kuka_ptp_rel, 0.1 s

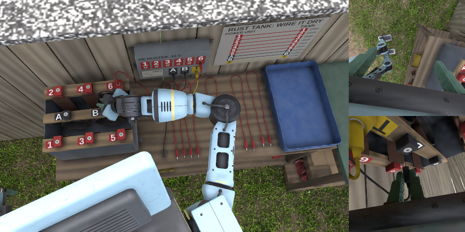R joints 118 40 -93 106 -114 47 37, 606 -82 1039, 58 47 -67, -63 78 0, 12. L joints 144 71 -95 127 -68 102 -53, 356 317 1101, 0 -1 -100, 93 -36 0, 110. Torso joints 431. Base. Camera 123 -150 2075, 28 -15 -95, -45 -89 1

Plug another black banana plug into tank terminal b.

R: PTP_REL {A1 -0.12, A2 0.17, A3 0.00, A4 0.53, A5 -0.44, A6 0.10, A7 0.48}
R: GRIP(0.1)
